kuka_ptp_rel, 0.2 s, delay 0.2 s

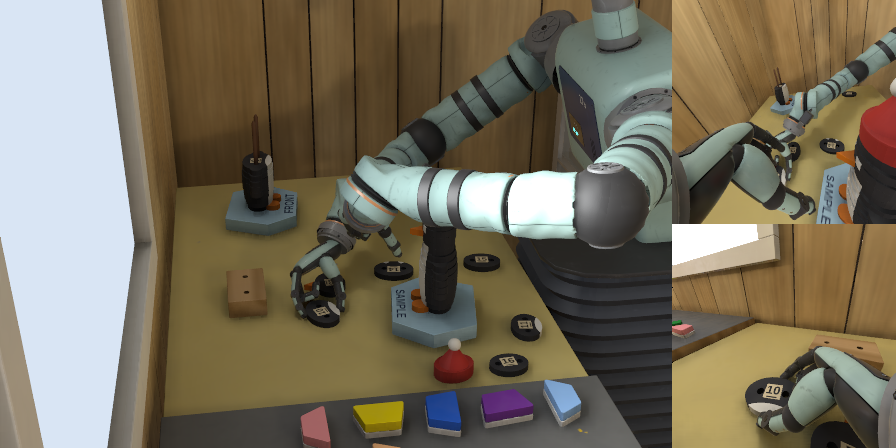R joints 65 18 -54 79 51 -43 85, 573 145 10, -13 73 -67, 98 18 0, 31, tips 13 8 104, 13 66 105, 6 37 58. L joints 84 84 -71 104 151 -61 -1, 490 198 151, -38 -32 -87, -64 77 0, 44, tips 13 0 104, 13 -77 105, 5 -36 62. Torso joints 151. Base. Camera 625 1424 805, -6 -89 -45, -100 8 -2

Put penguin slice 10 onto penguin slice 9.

R: PTP_REL {A1 1.35, A2 3.47, A3 1.84, A4 4.76, A5 2.84, A6 -4.53, A7 2.93}
R: GRIP(15.9)
L: PTP_REL {A1 0.03, A2 -0.01, A3 -0.01, A4 0.06, A5 -0.07, A6 0.04, A7 0.06}
